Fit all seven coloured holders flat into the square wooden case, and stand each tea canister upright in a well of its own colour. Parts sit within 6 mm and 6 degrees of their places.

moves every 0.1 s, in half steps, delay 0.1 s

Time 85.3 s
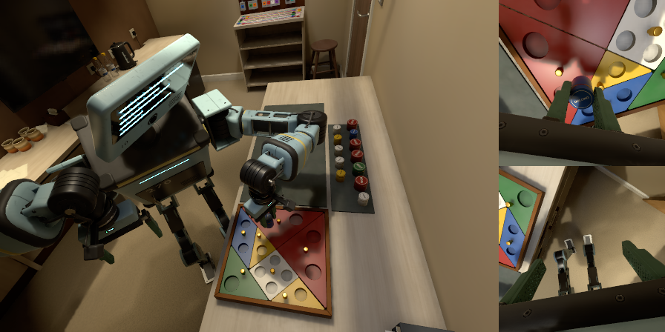C545 R406628317500600500413500451110e332588301 L482667349501600501425501434031e528628408

L413510455e456500417
L430526465
L452540476
L477544488
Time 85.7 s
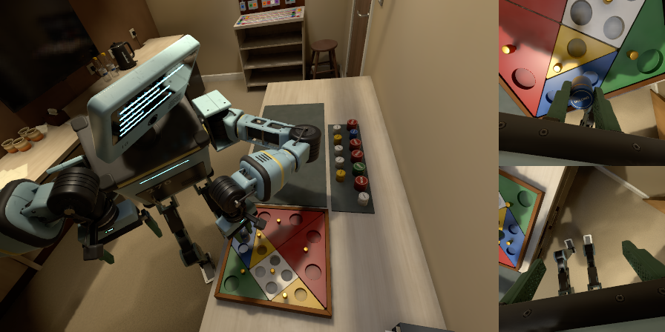C545 R406627317500600500413500451110e332588301 L463670340501600501425501434031e519629391

L495542497
L502526501
hold
L500500500
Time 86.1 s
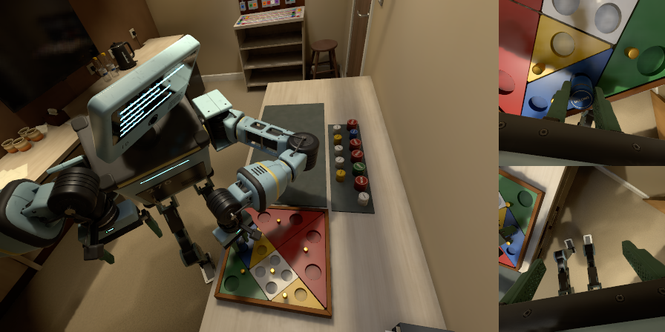C545 R406627317500600500413500451110e332588301 L460678338500600500425500434031e518633389

hold
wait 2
L502500501
L504500502
L504502502
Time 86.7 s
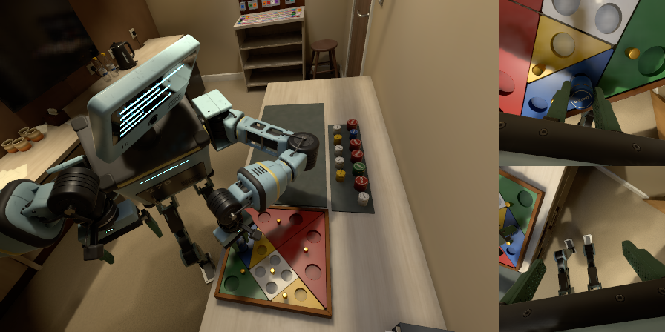C545 R406627317500600500413500451110e332588301 L461678339500600500425500434031e518633389

L502506501
L500510500
L500512500
L500512500
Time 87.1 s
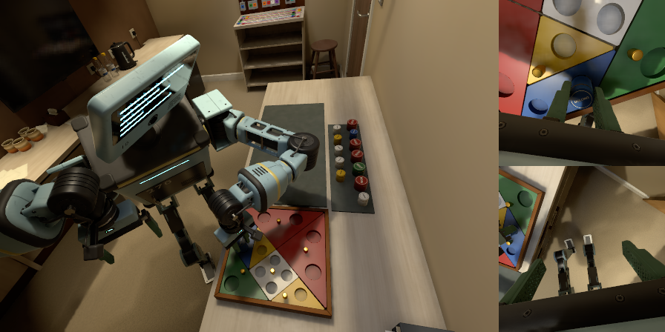C545 R406627317500600500413500451110e332588301 L461680339500600500425500434031e518634389

L500512500
L500512500
L500508500
hold
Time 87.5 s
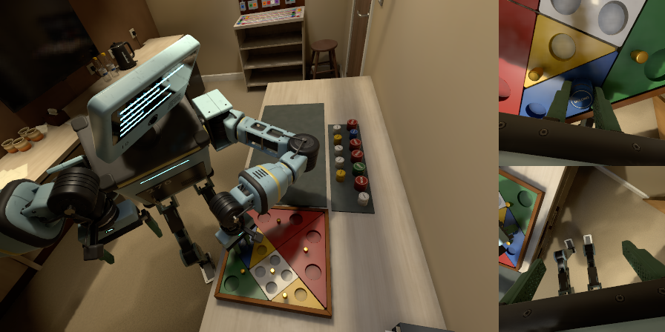C545 R406627317500600500413500451110e332588301 L461682339500600500425500434031e518635390

hold
L500500500500500500510
hold
hold
hold
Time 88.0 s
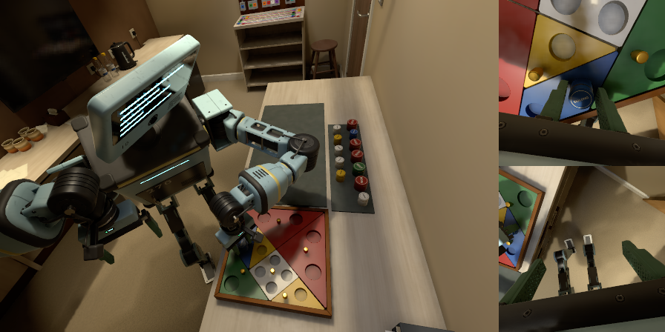C545 R406627317500600500413500451110e332588301 L461682339500600500425500434041e518636390

hold
L500470500
L504442500500500500506
L531440510e516462520
L562456520500502500500
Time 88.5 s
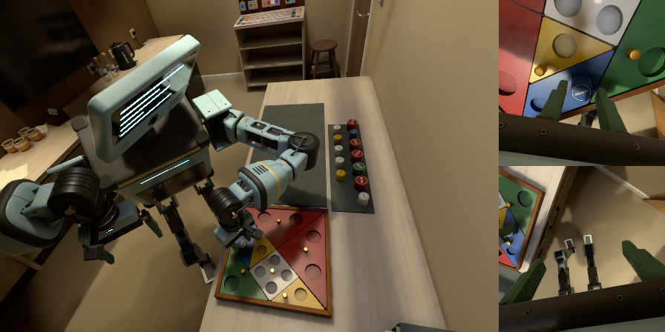C545 R406627317500600500413500451110e332588301 L461676339500600500425500434045e518633389

L585474528500504500500
L596490532500504500500
L600500534500504500500
L600502534500504500500
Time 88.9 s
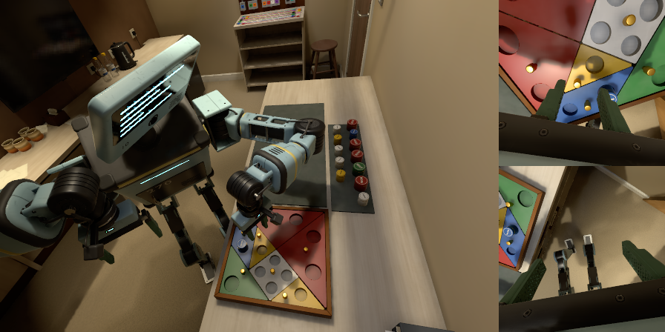C545 R406627317500600500413500451110e332588301 L478670344500600500424500435047e526629403

L603500533500504500500e524496581
L601500532500504500500e518492576
L599500531501504498500
L601500532501504498500
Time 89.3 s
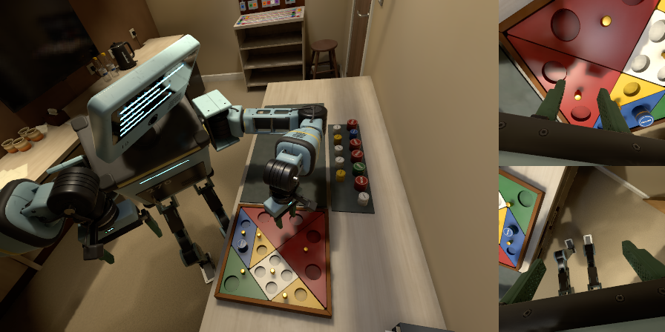C545 R406627317500600500413500451110e332588301 L501670352500600500422500438047e531629421

L601500532500504500500
L600500534500504500500
L600500534500504500500
L601500532500504500500
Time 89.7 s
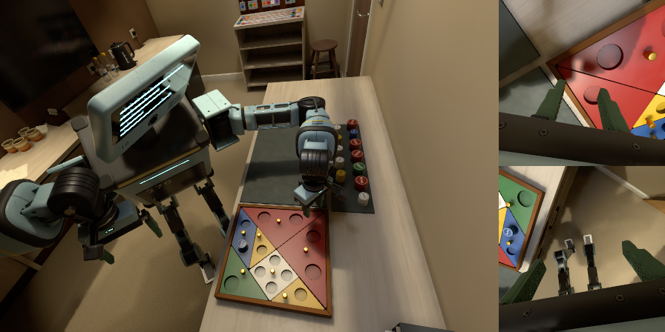C545 R406627317500600500413500451110e332588301 L523670359500600500420500440047e533629434

L599500531501504498500e500490530
L598500533499504497500
L598500533498504499500
L596504532500504500500
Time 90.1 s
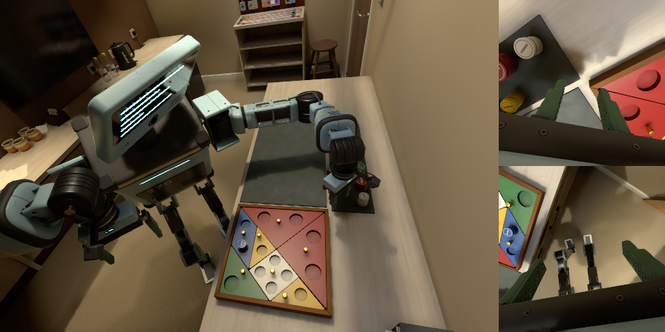C545 R406628317500600500413500451110e332589301 L545670366500600500418500443047e533628441

L583512527501506498500
L566520520
L543528512501504498500
L526534507
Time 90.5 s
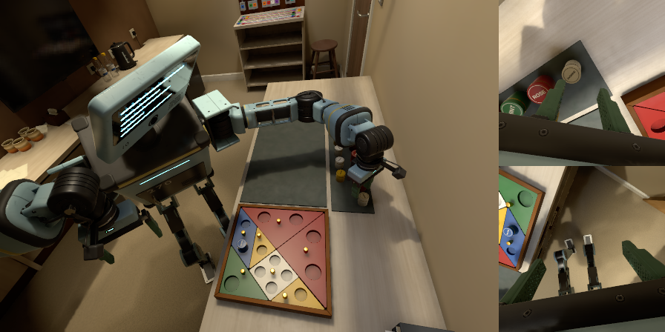C545 R406627317500600500413500451110e332588301 L563672372500600500416500446047e532629442

L510522503
L502508501
hold
hold
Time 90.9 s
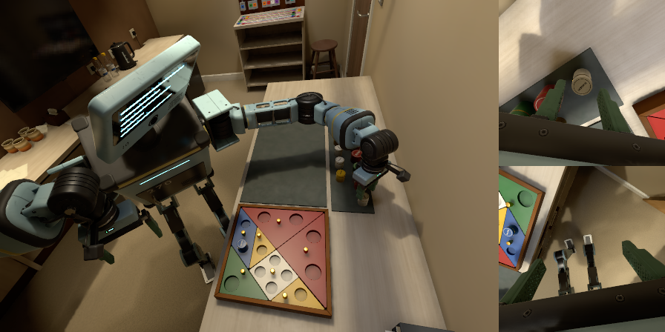C545 R406627317500600500413500451110e332588301 L566677373500600501415501447047e532630442

L500512500
L500524500
L500532500
L501532498
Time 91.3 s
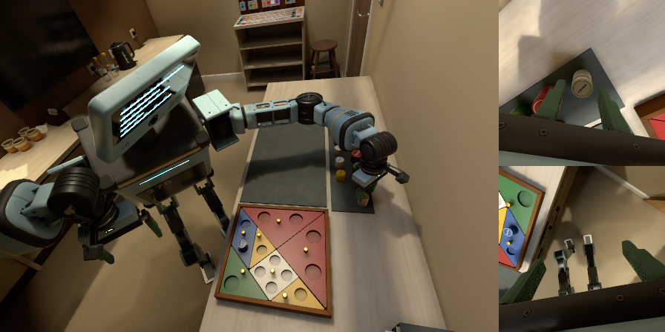C545 R406627317500600500413500451110e332589301 L566680373500600501415501447047e532631442

L500524500
L500514500498500499475
L500508500
L500504500
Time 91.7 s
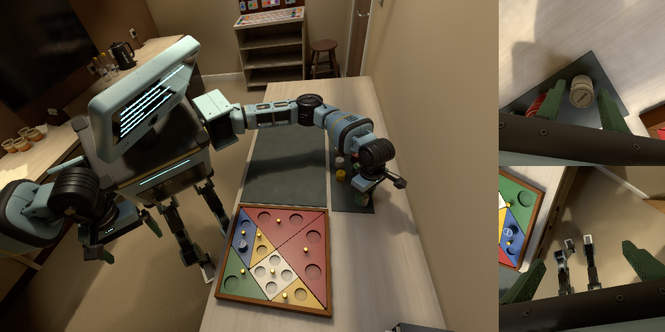C545 R406627317500600500413500451110e332589301 L566685373501600500415501447039e532632443

hold
hold
L500474500
L497444496e501480494
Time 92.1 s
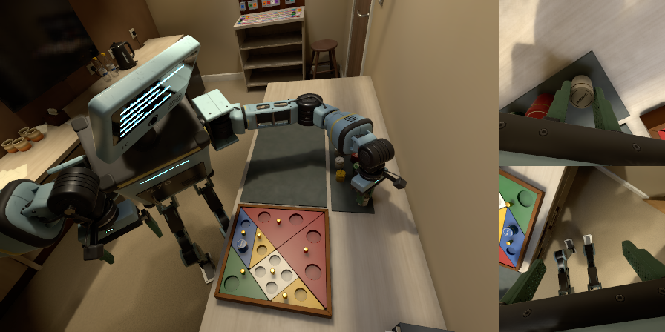C545 R406627317500600500413500451110e332588301 L566685374501600500415501447031e532632443

L483426486e502474488
L462424473
L438446455
L423466440
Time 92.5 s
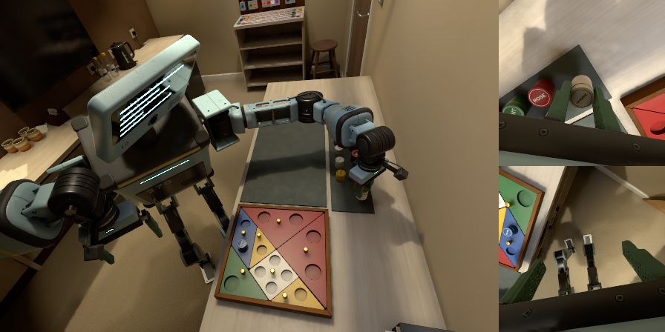C545 R406628317500600500413500451110e332588301 L561669369501600500415501447031e533628441

L415486434
L413494430501502503500e497498451
L414500433e496496445
L414500433e493500442
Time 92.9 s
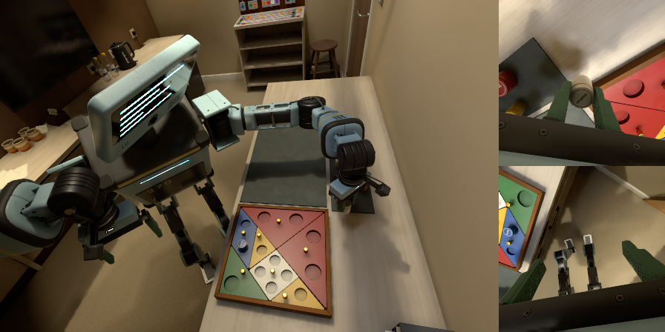C545 R406627317500600500413500451110e332588301 L542666354501600500415501447031e532627431

L412502432e490502435
L414500433e486500433
L414500433
L414500433
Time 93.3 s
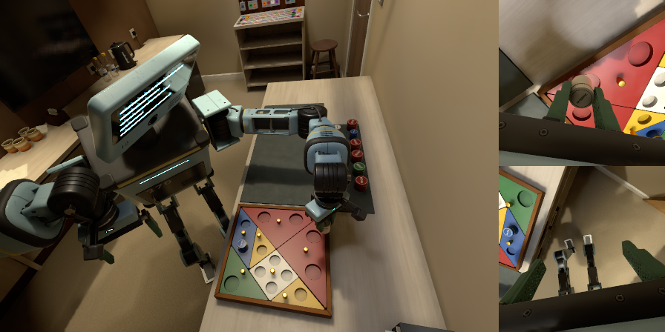C545 R406627317500600500413500451110e332588301 L523667339500600500415500447031e530627417

L414500433
L414500433
L414500433e461492422
L414500433
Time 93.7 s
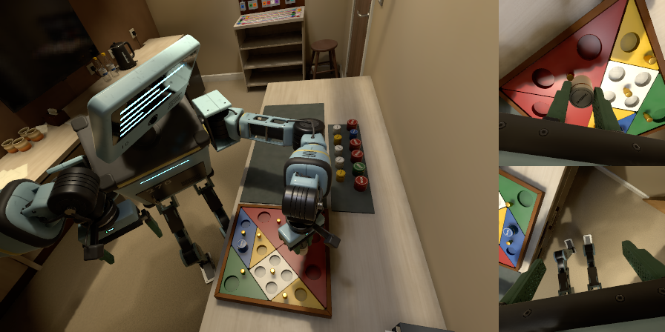C545 R406627317500600500413500451110e332588301 L504667325500600500415500447031e524628399

L414502433498502499500
L418510437
L436524450
L457540465
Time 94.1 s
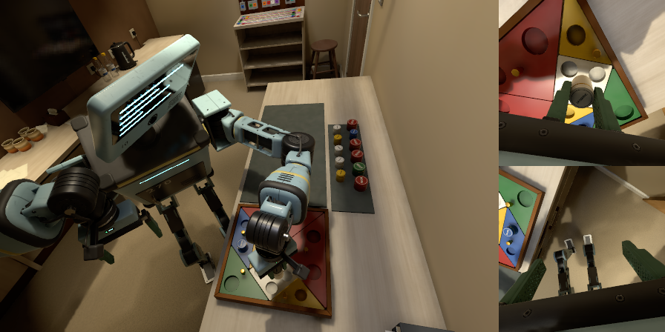C545 R406628317500600500413500451110e332588301 L486668310500600500414500448031e513627383

L478546481
L494542494e498514499
L500526500
hold
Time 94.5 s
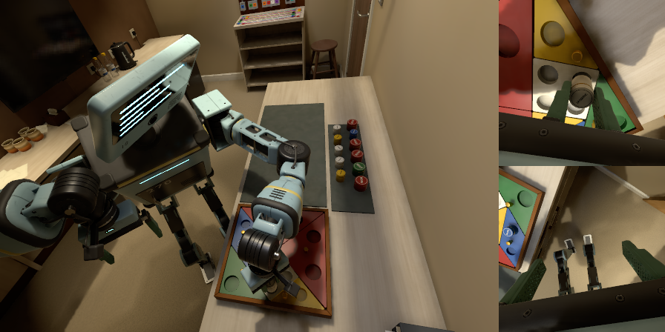C545 R406628317500600500413500451110e332588301 L482677307500600500415500448031e509631378

hold
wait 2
L500502500
L500504500
L500508500
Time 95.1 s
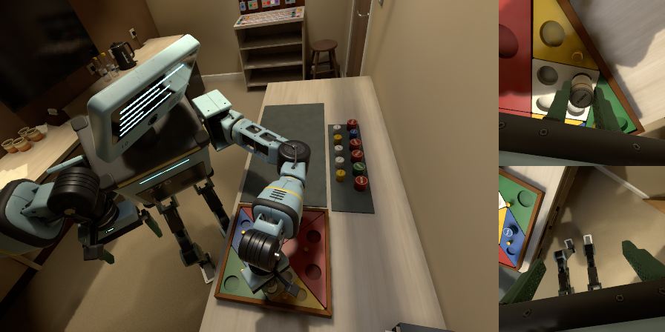C545 R406627317500600500413500451110e332588301 L482678307500600500415500448031e509631378

L500510500
L500512500
L500512500
L500512500
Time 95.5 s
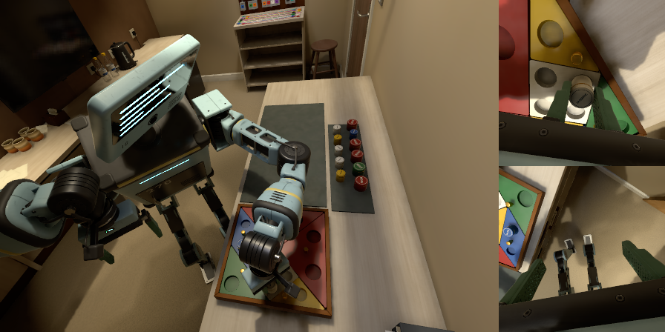C545 R406627317500600500413500451110e332588301 L482680307500600500415500448031e509632378

L500512500
L500510500
hold
hold
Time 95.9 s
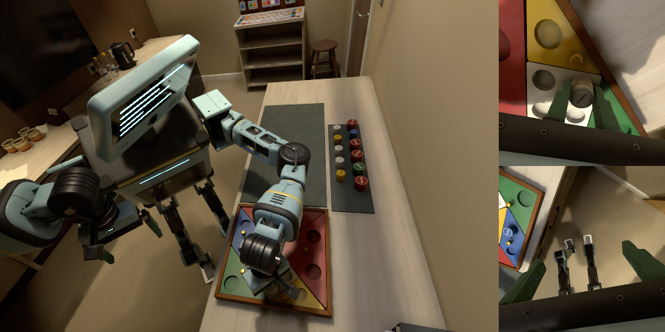C545 R406627317500600500413500451110e332588301 L482682307500600500415500448031e509634379

L500500500500500500510
L500498500
hold
hold
hold
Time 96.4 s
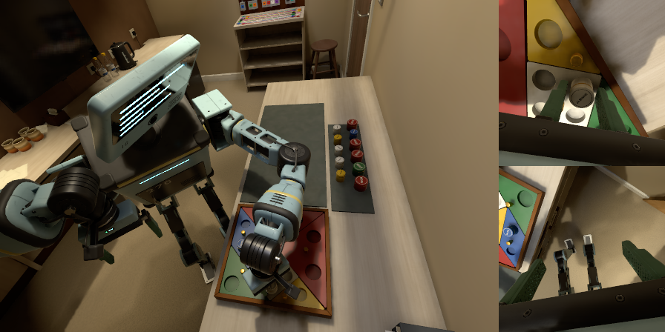C545 R406627317500600500413500451110e332588301 L482682307500600500415500448041e509634379

L500472500
L503444504500500500506
L518440526500498500500
L539456553
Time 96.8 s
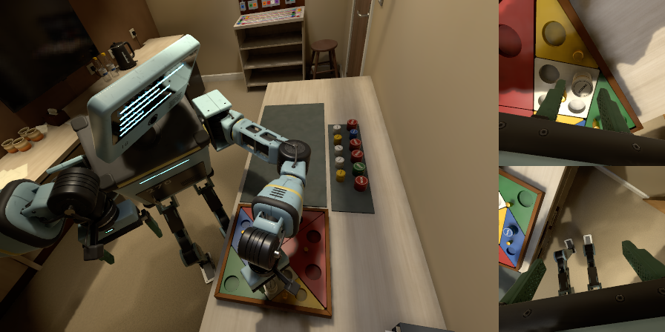C545 R406627317500600500413500451110e332588301 L482674308500600499415500448047e510631379

L555476571500496500500e553490565
L563492577e556496578
L564500583502496501500e554502586
L563502582502496501500e546504587
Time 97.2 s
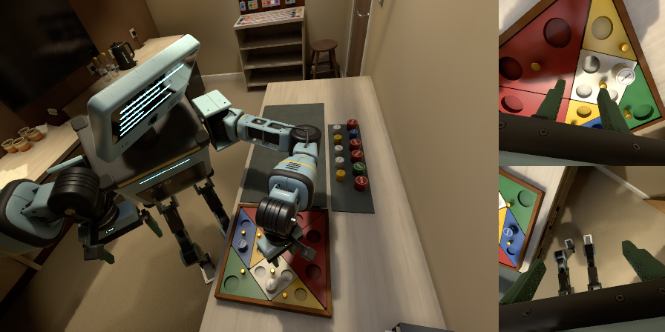C545 R406628317500600500413500451110e332588301 L494670323501600499416500446047e520628392

L563500582502496501500e539502587
L564500583500496500500
L563500582500496500500
L564500580502494501500
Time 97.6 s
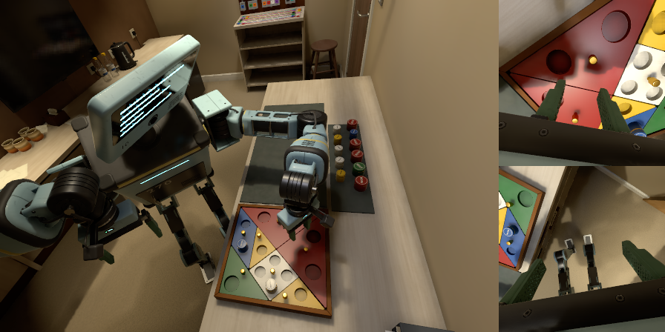C545 R406627317500600500413500451110e332588301 L508670342501600499418500443047e529629412

L565500581
L564500583500496500500
L563500582500496500500
L564500583500496500500
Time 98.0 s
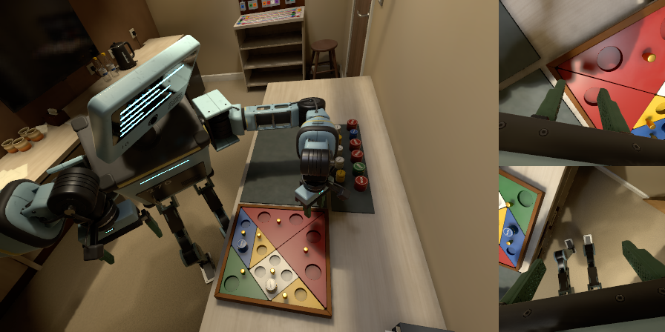C545 R406627317500600500413500451110e332588301 L522670360500600499420500440047e533630433

L564500580500496500500
L563500582501494498500
L564500583
L564500583502496501500
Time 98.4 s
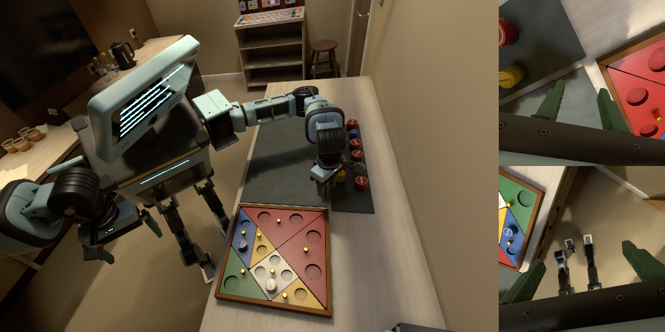C545 R406627317500600500413500451110e332588301 L536670378501600500422500437047e531628452

L563502582502496501500
L562506579500494500500
L552512567
L541520554501496498500
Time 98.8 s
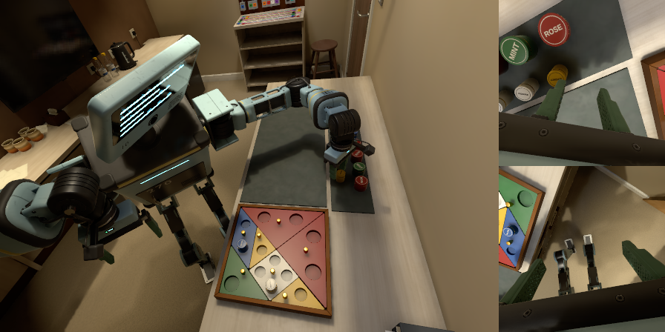C545 R406627317500600500413500451110e332588301 L550671396500600500424500435047e527626467

L527528535501496498500
L516532520
L507522508500498500500
hold
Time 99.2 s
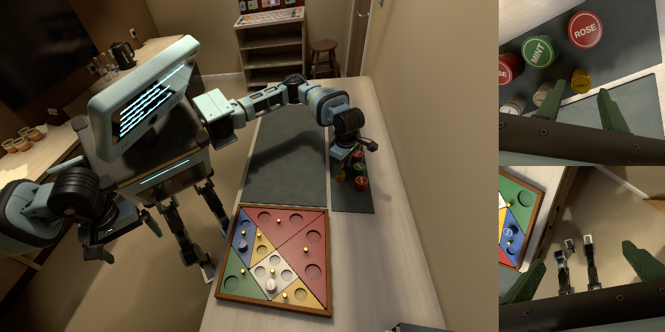C545 R406627317500600500413500451110e332588301 L555677403501600500425500433047e524625473

hold
hold
hold
L501512498
L501526498
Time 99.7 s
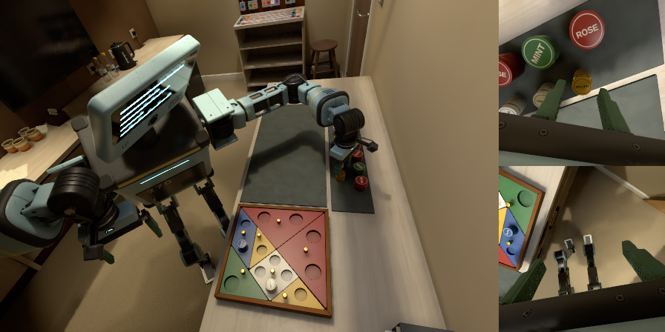C545 R406627317500600500413500451110e332588301 L555677403501600500426500433047e524625473

L500534500
L500532500
L500524500
L500514500500500500475
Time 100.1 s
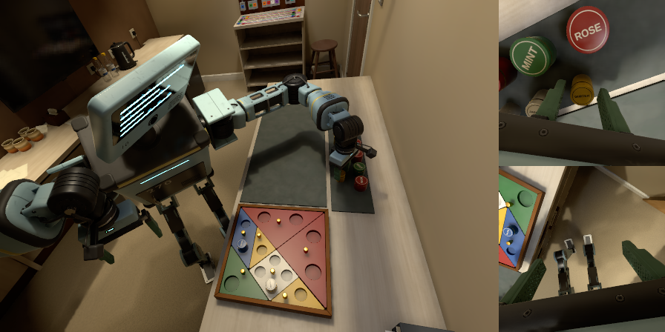C545 R406627317500600500413500451110e332588301 L555684402501600500426500433047e524626473

L500508500
hold
L500502500
hold
